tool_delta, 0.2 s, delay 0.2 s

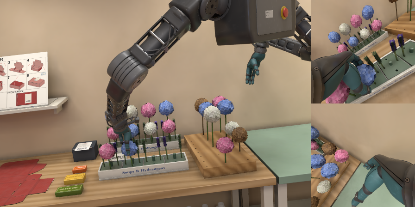R 487 277 1638, -19 83 -52, -20 48 85, 96, tips 15 -12 123, 21 106 124, 4 106 125, -13 107 122. L -177 492 1339, 4 100 0, 3 0 -100, 59, tips 14 -7 124, 24 -81 126, 7 -80 125, -10 -41 60. Base. Camera 617, -2 21 98, 99 11 0

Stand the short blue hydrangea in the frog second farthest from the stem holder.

R500500500 L500499502500500500484t501496500i499503500m500503500r500500501 B500500500
